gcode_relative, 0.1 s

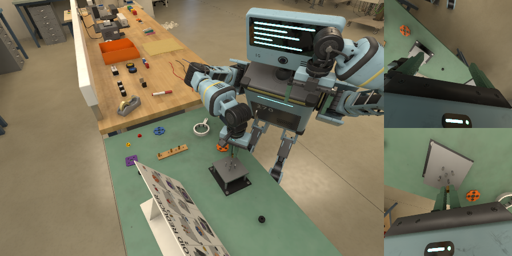R 524 -40 136, 0 0 -100, 10 -100 0, 9. L 378 138 364, 0 1 -100, 0 100 1, 110. Base. Camera 1067 167 809, -59 -45 -68, -57 82 -5

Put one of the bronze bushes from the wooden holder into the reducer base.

T1 G91 G1 X0.1 Y0.5 Z-0.5 A0.0 B0.0 C0.0 S0.0
